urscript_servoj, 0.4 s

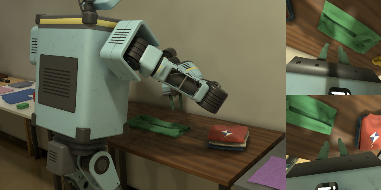R joints 55 41 -57 128 51 -104 35, 371 -177 943, 20 0 -98, 54 -83 11, 29. L joints 90 0 -88 71 -104 87 -93, 479 -62 960, 5 -1 -100, -27 96 -2, 31. Torso joints 504. Base. Camera -862 -1069 1408, 72 65 -26, 66 -75 -5
servoj([0.9538, 0.7197, -1.0035, 2.2285, 0.8820, -1.8114, 0.6188]) # right
rq_move(187) # right
servoj([1.5641, -0.0022, -1.5381, 1.2467, -1.8157, 1.5155, -1.6178]) # left
rq_move(184) # left
set_torso([0.504])
set_base([0.000, 0.000, 0.0000])

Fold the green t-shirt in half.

servoj([0.9061, 0.6646, -0.9926, 2.2744, 0.7499, -1.8378, 0.9301]) # right
servoj([1.5708, -0.0971, -1.5464, 1.1309, -1.8057, 1.4994, -1.7812]) # left
